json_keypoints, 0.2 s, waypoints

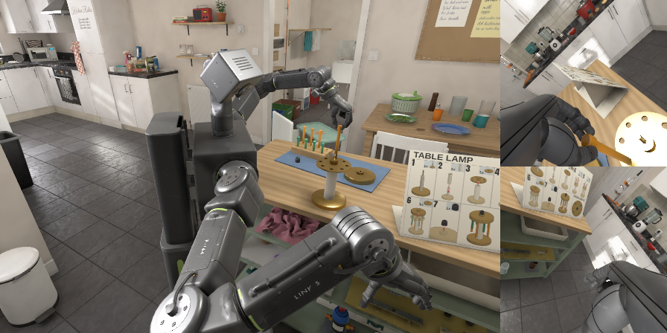R 313 -474 1024, 0 0 -100, 100 0 0, 81, tips 13 -10 103, 18 89 104, 3 90 105, -11 90 102, -24 88 86. L 504 165 1132, 2 0 -100, -81 59 -2, 11, tips 12 -27 104, 20 -49 106, 6 -51 105, -9 -36 47, -18 -35 43. Base. Camera 10 -772 1476, 14 88 -45, 99 -16 -1
{"right": {"points": [313.3, -474.1, 1143.7, 262.8, -473.9, 1023.8, 363.4, -473.9, 1023.6], "thumb": [12.5, -10.4, 103.3], "index": [17.8, 89.0, 104.3], "middle": [3.3, 89.6, 105.3], "ring": [-10.6, 89.9, 102.2], "little": [-23.7, 87.8, 85.8]}, "left": {"points": [501.4, 165.3, 1252.4, 491.6, 174.3, 1132.2, 516.5, 156.0, 1132.7], "thumb": [11.9, -26.6, 104.4], "index": [20.5, -49.5, 105.6], "middle": [6.0, -51.0, 105.1], "ring": [-8.8, -36.0, 46.6], "little": [-18.3, -35.0, 43.0]}, "base": [0.0, 0.0, 0.000]}

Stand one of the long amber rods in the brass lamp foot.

{"right": {"points": [313.6, -474.0, 1143.6, 263.1, -473.8, 1023.7, 363.7, -473.9, 1023.6]}, "left": {"points": [501.7, 165.7, 1244.4, 496.0, 171.5, 1124.3, 512.1, 159.7, 1124.6], "thumb": [14.0, -37.4, 101.3], "index": [19.2, -43.1, 103.0], "middle": [5.7, -46.1, 103.2], "ring": [-9.0, -36.2, 46.3], "little": [-17.9, -34.9, 43.0]}}
